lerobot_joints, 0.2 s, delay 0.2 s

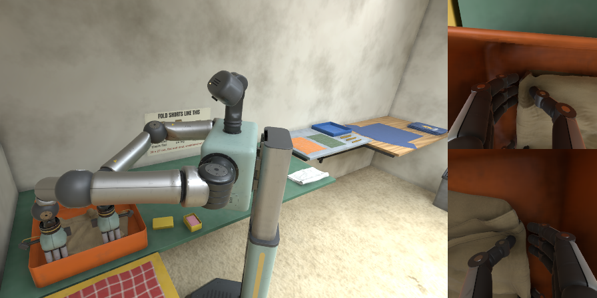R joints 93 -17 -116 64 -67 14 42, 506 143 36, 1 -1 -100, -66 75 -1, 20, tips 0 -21 145, 23 17 147, 0 17 146, -23 17 147. L joints 97 27 -126 69 -61 17 -94, 640 264 36, 1 0 -100, 66 -75 0, 18, tips 0 21 146, 23 -16 147, 0 -15 146, -23 -15 147. Torso joints 726. Base. Camera -20 822 830, 11 -90 -42, -99 -15 7
{"right_j1.pos": 93.2, "right_j2.pos": -17.5, "right_j3.pos": -115.6, "right_j4.pos": 63.7, "right_j5.pos": -67.3, "right_j6.pos": 13.5, "right_j7.pos": 41.6, "right_grip.pos": 16, "right_thumb_x.pos": 0.0, "right_thumb_y.pos": -20.6, "right_thumb_z.pos": 145.3, "right_index_x.pos": 23.0, "right_index_y.pos": 17.1, "right_index_z.pos": 146.6, "right_middle_x.pos": 0.0, "right_middle_y.pos": 17.2, "right_middle_z.pos": 146.4, "right_ring_x.pos": -23.0, "right_ring_y.pos": 17.1, "right_ring_z.pos": 146.7, "left_j1.pos": 97.4, "left_j2.pos": 26.7, "left_j3.pos": -125.8, "left_j4.pos": 68.8, "left_j5.pos": -61.1, "left_j6.pos": 17.0, "left_j7.pos": -94.3, "left_grip.pos": 14, "left_thumb_x.pos": 0.0, "left_thumb_y.pos": 20.8, "left_thumb_z.pos": 145.9, "left_index_x.pos": 23.0, "left_index_y.pos": -15.6, "left_index_z.pos": 147.0, "left_middle_x.pos": 0.0, "left_middle_y.pos": -14.6, "left_middle_z.pos": 146.3, "left_ring_x.pos": -23.0, "left_ring_y.pos": -15.1, "left_ring_z.pos": 146.9, "t1.pos": 725.8, "forward.pos": 0.0, "left.pos": 0.0, "turn_left.pos": 0.0}

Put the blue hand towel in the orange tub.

{"right_j1.pos": 94.0, "right_j2.pos": -15.4, "right_j3.pos": -112.9, "right_j4.pos": 65.7, "right_j5.pos": -67.2, "right_j6.pos": 14.9, "right_j7.pos": 41.6, "right_grip.pos": 21, "right_thumb_x.pos": 0.0, "right_thumb_y.pos": -22.5, "right_thumb_z.pos": 144.8, "right_index_x.pos": 23.0, "right_index_y.pos": 22.1, "right_index_z.pos": 146.6, "right_middle_x.pos": 0.0, "right_middle_y.pos": 21.0, "right_middle_z.pos": 146.5, "right_ring_x.pos": -23.0, "right_ring_y.pos": 22.1, "right_ring_z.pos": 146.7, "left_j1.pos": 99.2, "left_j2.pos": 25.3, "left_j3.pos": -126.8, "left_j4.pos": 68.4, "left_j5.pos": -64.9, "left_j6.pos": 18.5, "left_j7.pos": -94.6, "left_grip.pos": 18, "left_thumb_x.pos": 0.0, "left_thumb_y.pos": 20.0, "left_thumb_z.pos": 144.6, "left_index_x.pos": 23.0, "left_index_y.pos": -17.9, "left_index_z.pos": 146.8, "left_middle_x.pos": 0.0, "left_middle_y.pos": -18.5, "left_middle_z.pos": 146.7, "left_ring_x.pos": -23.0, "left_ring_y.pos": -18.5, "left_ring_z.pos": 146.7, "t1.pos": 725.9, "forward.pos": 0.0, "left.pos": 0.0, "turn_left.pos": 0.0}
